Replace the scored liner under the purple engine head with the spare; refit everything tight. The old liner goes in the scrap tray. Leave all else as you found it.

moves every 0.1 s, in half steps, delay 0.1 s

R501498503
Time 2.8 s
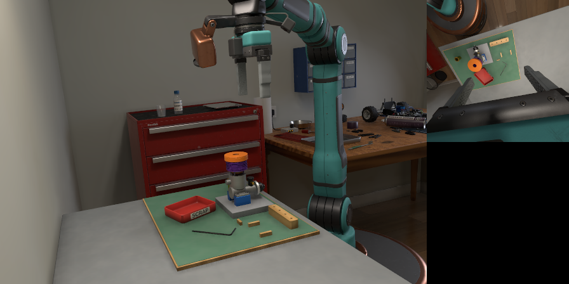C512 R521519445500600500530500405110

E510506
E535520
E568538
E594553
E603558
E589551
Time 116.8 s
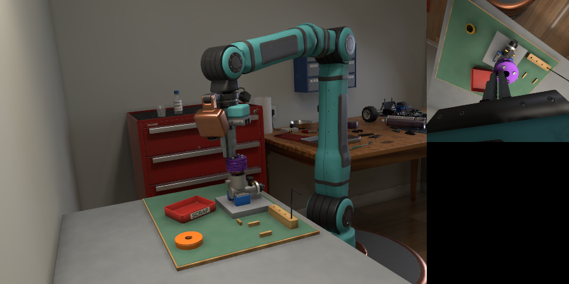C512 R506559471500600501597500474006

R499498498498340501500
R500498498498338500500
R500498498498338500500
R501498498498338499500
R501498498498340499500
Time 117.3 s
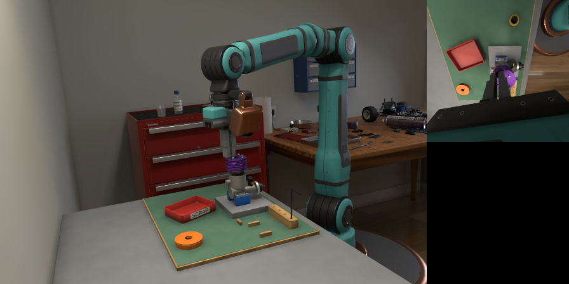C512 R506559471500600500571500570006

R501498499499340501500
R502498499498340501500
R502498499498340501500
R502498500500348500500
R502498500500386500500
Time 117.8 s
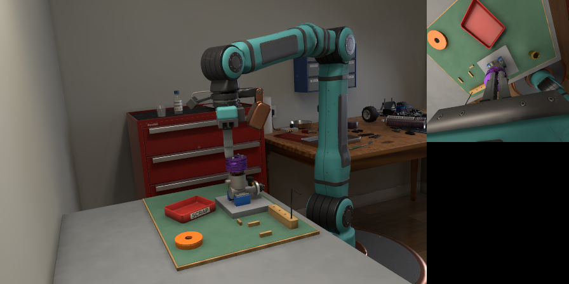C512 R506559470500600500476500597006

R502498500500438500510
R502498501500514500506
R502498501500580500500
R502498501500626500500
R501498503500648500500
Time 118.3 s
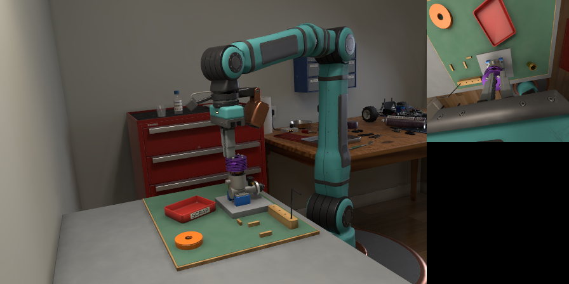C512 R506559470500600500480500598012

R502498502500656500500
R502498502500660500500
R502498502500662500500
R501498502500662500500
R501498502500660500500
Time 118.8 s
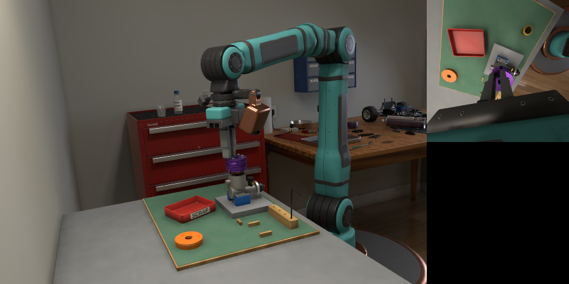C512 R506559470500600500573500568012

R501498501499660501500
R502498501499660502500
R501496503499660502500
R502496502500660500500
R502496502500660500500
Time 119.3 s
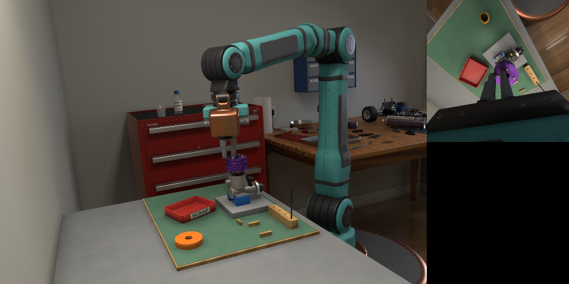C512 R506559470500600500596500471012

R502498501500662500500
R501498502500662500500
R501498502500662500500
R502498501500660500500
R502498501500660500500
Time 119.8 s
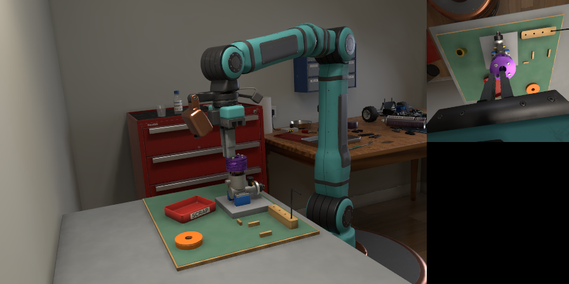C512 R506559470500600500523500403012

R501498502500660500500
R502498502500660500500
R500498502500660500500
R501498502500660500500
R501498502500660500500
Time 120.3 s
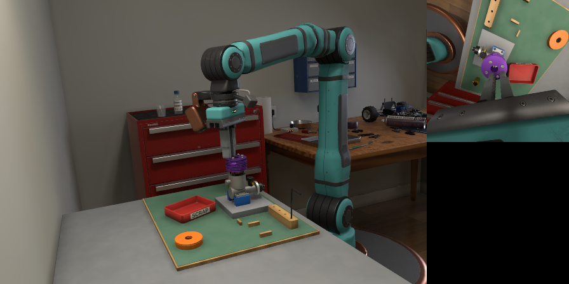C512 R506559470500600499428500430012

R501498501500660500500
R502498501500660500500
R502496501501662498500
R502496500500654498500
R502498502500616498500
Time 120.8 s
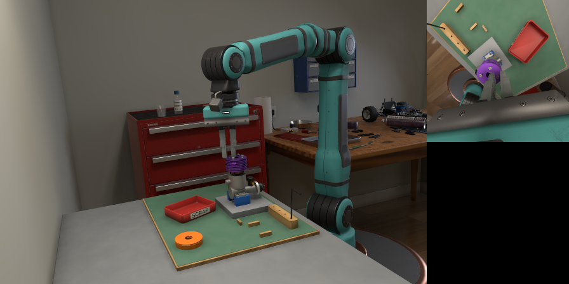C512 R506559470500600500404500527012

R501498502
R501498502500530500500
hold
hold
hold
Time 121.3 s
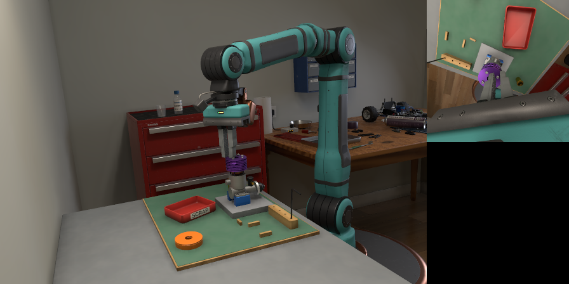C512 R506559470500600500416500554012

R501498502500454500489
R501498502500408500500
R501498502500366500500
R501498502500348500500
R500498502500342502500
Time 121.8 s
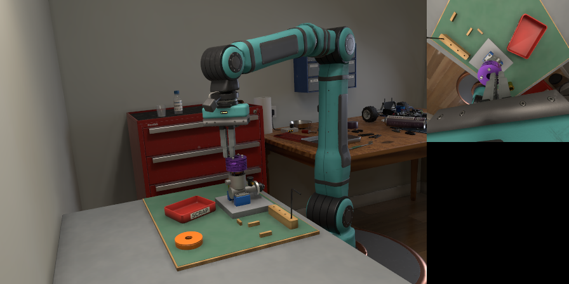C512 R506559470501600500400501503006

R500498502500340502500
R500498502500340502500
R499498502499340502500
R499498502499340502500
R499498501499338501500
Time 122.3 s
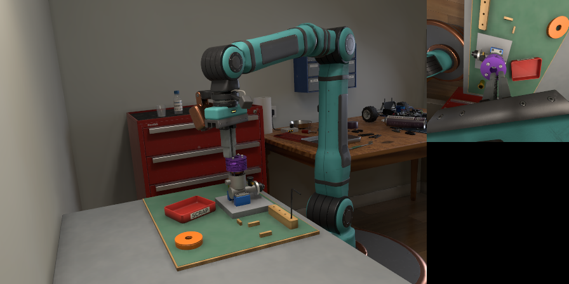C512 R507559470501600500446501416006

R498498501498338501500
R498498501498338501500
R498498500498338502500
R498498500498340502500
R498498499498340501500
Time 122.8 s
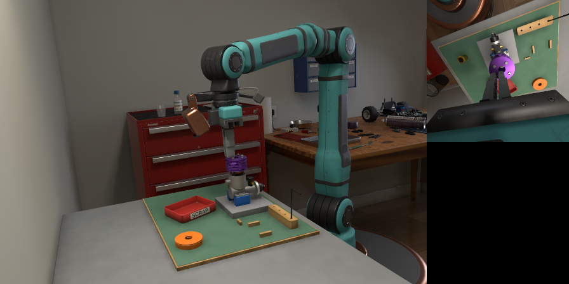C512 R507559471501600501546500411006

R498498499497340501500
R498498499497338500500
R499498498498338501500
R499498498498338501500
R499498498498338501500
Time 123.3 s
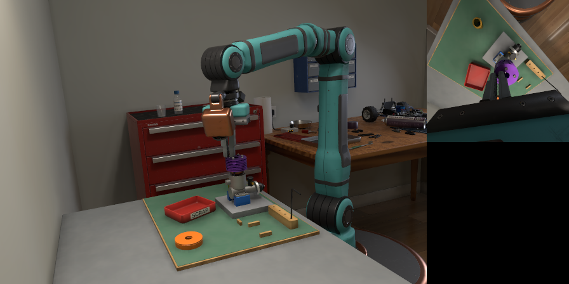C512 R506559471500600501600500494006

R500498498498340500500
R500498498498340500500
R501500498498340499500
R501500498500338500500
R501500499500338500500
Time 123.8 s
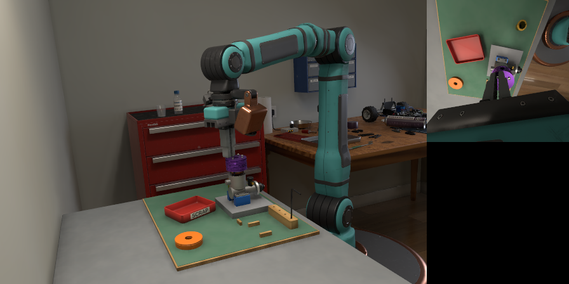C512 R506559471500600500556500583006

R502500499500338500500
R502500499500338500500
R502500500500346500500
R502500500500386500500
R504500501500438500510
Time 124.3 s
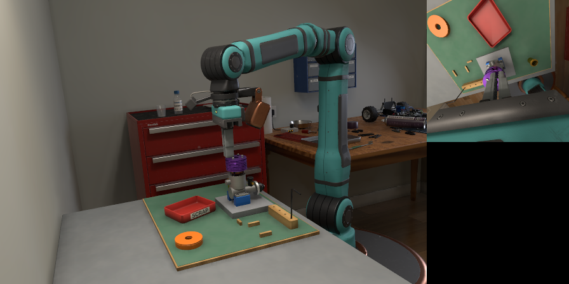C512 R506559470500600500460500592006

R504500502500516500506
R502498501500580500500
R502496501500626500500
R502496501500648500500
R502498502498656500500
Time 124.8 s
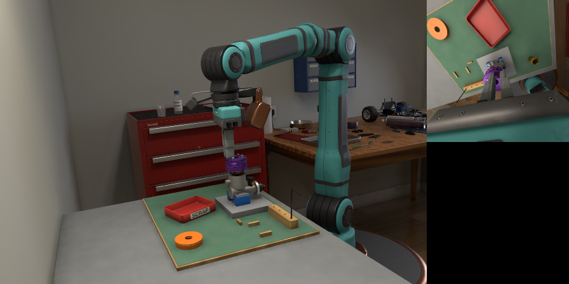C512 R506559470500600500499500600012

R502498502498660500500
R500498502498660500500
R501498502500660500500
R501498502500660500500
R501498501500660500500
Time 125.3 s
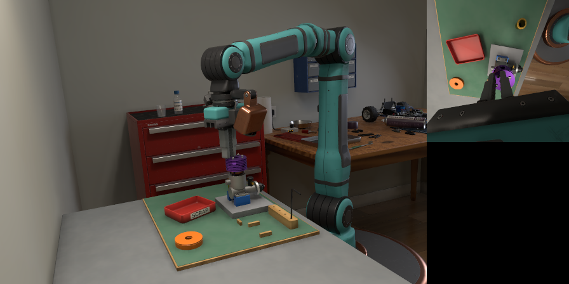C512 R506559470500600500586500552012

R503498502500662500500
R501498503500662500500
R502498502500662500500
R502498502500660500500
R502498501500660500500
